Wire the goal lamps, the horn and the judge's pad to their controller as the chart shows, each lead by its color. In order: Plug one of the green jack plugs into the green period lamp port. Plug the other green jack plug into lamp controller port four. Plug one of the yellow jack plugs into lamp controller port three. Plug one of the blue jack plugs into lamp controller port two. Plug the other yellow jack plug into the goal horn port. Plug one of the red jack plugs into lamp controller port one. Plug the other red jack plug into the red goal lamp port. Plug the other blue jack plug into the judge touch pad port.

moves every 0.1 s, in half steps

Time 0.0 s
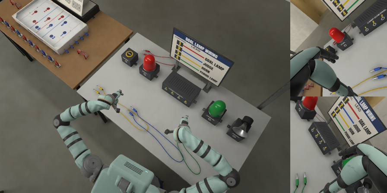C566 R547799338500600500539500592081t513490603i518589604m503590605e592768266 L453808383500600500461500408081t513510603i518411604m503410605e376789343

R500498498 L500496498
Rt500506501i500494501m500494500
R500500498t500511501i500489501m500488500
Rt500511501i500488501m500488500
Rt500512500i500489500m500488500
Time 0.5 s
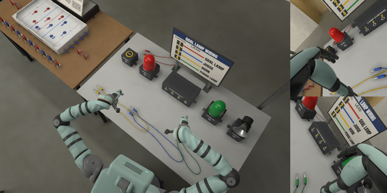C566 R547799338500600500539500592068t513499605i518579606m503580605e592768266 L453807383500600500461500408081t513510603i518411604m503410605e376789343

R501498496t500511500i500489500m500488500
Rt500512500i500489500m500488500
Rt500512500i500489500m500488500
Rt500501500i500499500m500499500
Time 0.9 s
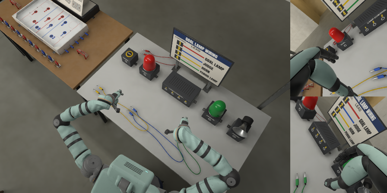C566 R547800338500600500539500592041t513512605i518566606m503566605e593768266 L453807383500600500461500408081t513510603i518411604m503410605e376789343

Rt501512498i500493499m500496499
R501494496t500501500i500496500m500497500
Rt500504500i500495500m500495500
Rt500507499i500494499m500497500
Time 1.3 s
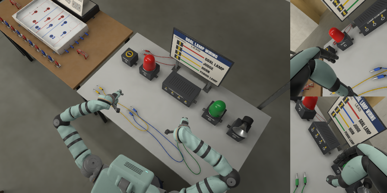C566 R547799338500600500539500592031t513517604i518560605m503561605e593768266 L453807383500600500461500408081t513510603i518411604m503410605e376789343

R499498496t502525492i499484495m500492497
Rt500503500i500498500m500498500
Rt499494502i500505502m500501501 B501501499
B504507493
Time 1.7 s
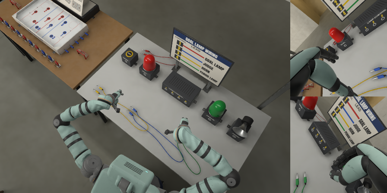C566 R547799338500600500539500592017t513526603i517555605m503558605e592768266 L453807383500600500461500408081t513510603i518411604m503410605e376789344

Ri500505500 B511518483
Rt500497500 B519529472
Ri500501500 B525538463
B529545457
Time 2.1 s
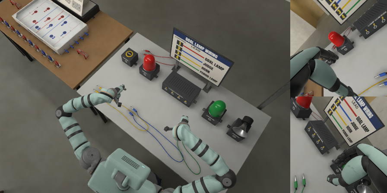C566 R547799342500600500546500589028t512519605i517560605m503560605e586768268 L457807395500600500454500411081t513510603i518411604m503410605e377790362

L495500503 B532550453
R501496496 B533550451
B532548453
B528543459
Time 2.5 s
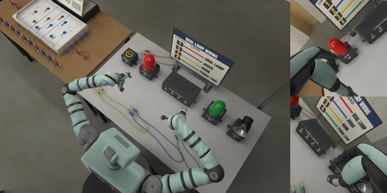C566 R546799353500600500558500581028t512519604i517560606m503560605e574768272 L465808418500600500442500419081t513510603i518411604m503410605e381789396

B522535466
B516525475
B509514487
hold
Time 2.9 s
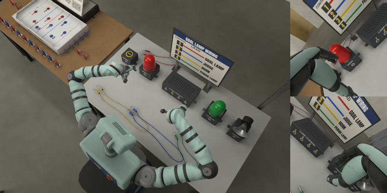C566 R547799358500600499565500576028t512519604i517560606m503560605e569768274 L471808430500600499435500424081t513510603i518411604m503410605e386789414

hold
hold
hold
hold
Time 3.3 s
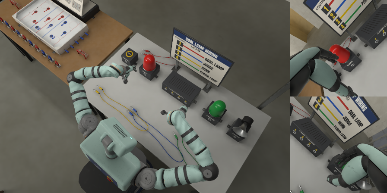C566 R547799357500600500564500576028t512519604i517560606m503560605e569768275 L471807428500600500435500424081t513510603i518411604m503410605e386789414

hold
hold
hold
hold
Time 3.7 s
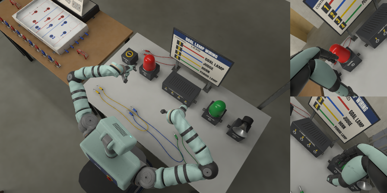C566 R547799358500600500564500576028t512519604i517560606m503560605e569768275 L471808429500600500435500424081t513510603i518411604m503410605e385789414

hold
R500502500 L500502500
R500514502e501512504 L500514500e502508502
R502530500e505526505 L502530500e500516502
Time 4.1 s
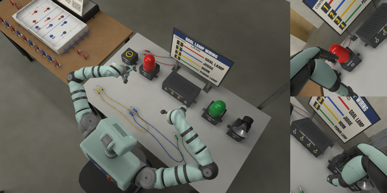C566 R547801358500600500564500576028t512519604i517560606m503560605e569769275 L471809428500600500435500424081t513510603i518411604m503410605e385790414

R502542500500500502500e509538506 L502544500498500502500e499528504
R502546500e509540508 L502546500e499532506
R500544498e510544510 L500542498e499536506
R498532498e508538510 L498532498e501534506
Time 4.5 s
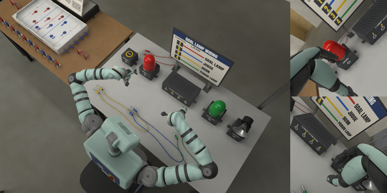C566 R548812358499600499565501576028t512519604i517560606m503560605e571778276 L472820429499600499435498424081t513510603i518411604m503410605e385797415

R499532496e507534507 L496530497e501534504
R499532496498500500500e508538510 L498530498e503536507
R498536498e510546512 L500536498e505540509
R500538500e512550512 L500540498e505544509
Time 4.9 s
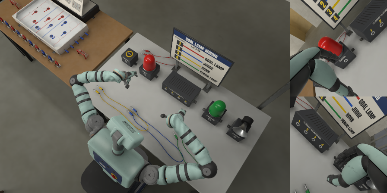C566 R547820358499600499565501576028t512519604i517560606m503560605e573786278 L471828429499600499435499424081t513510603i518411604m503410605e385804416

R500540498e512552510 L498540498e503546509
R499536496e512550510 L498536498e505546509
R497534495e512550512 L497532495e505546509
R495526495502500498500e510548512 L497524493e507546509
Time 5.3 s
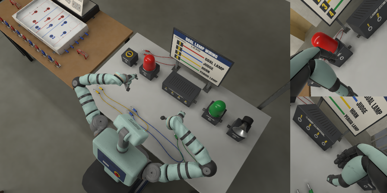C566 R547829358499600499565501576028t512519604i517560606m503560605e576797280 L471838429499600499436499424081t513510603i518411604m503410605e385814417

R495512493e507534509 L497510493502500498500e507536509
R497498493 L497498495
L497494495
R497496495
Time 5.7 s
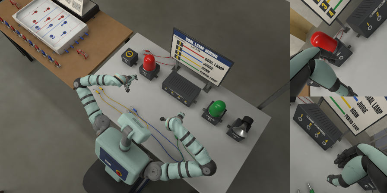C566 R547830357500600500565500576028t512519604i517560606m503560605e576801280 L471839429500600500436500424081t513510603i518411604m503410605e385818418

hold
hold
R507520493
R513540482
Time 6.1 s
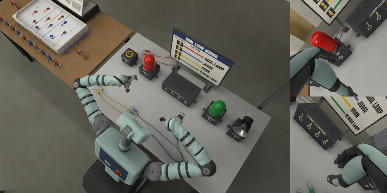C566 R547832357500600500564500576028t512519604i517560606m503560605e577802280 L471839429500600500436500424081t513510603i518411604m503410605e385818418

R521552475500504500500 L499496496
R521556475500510500500
R513540482500522500500
R505518493500532500500
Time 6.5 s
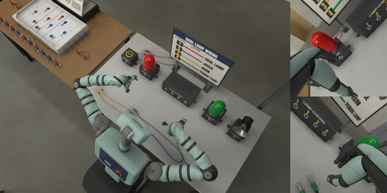C566 R551843352500600500571500570028t512519604i517560606m503560605e579806275 L471839428500600500436500424081t513510603i518411604m503410605e385818418

R502506498500536500500
R501504496498538500500
R501504496498538498500
R503504496498538498500
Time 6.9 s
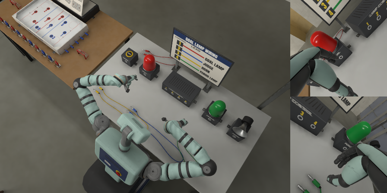C566 R552845352500600499588500547028t512519604i517560606m503560605e577803282 L471839428500600500436500424081t513510603i518411604m503410605e385818418

R503504494500538500500
R501504494500538500500
R501506496498538500500
R501504496498538498500e485480530
